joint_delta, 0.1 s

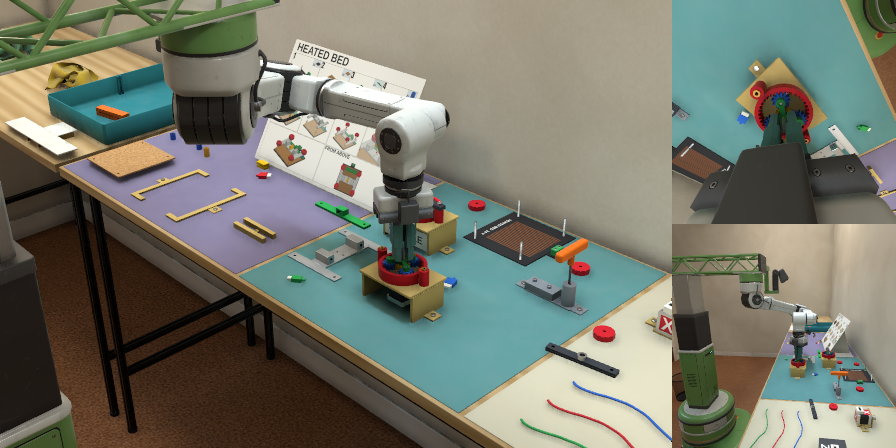R joints -44 75 99 127 -73 -92 37, 622 -106 102, 0 0 -100, -86 50 0, 11. Torso joints 459. Base. Camera -407 -1126 934, 57 67 -47, 75 -66 -3

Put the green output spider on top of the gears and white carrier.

R500499501499500501501509 B500500500
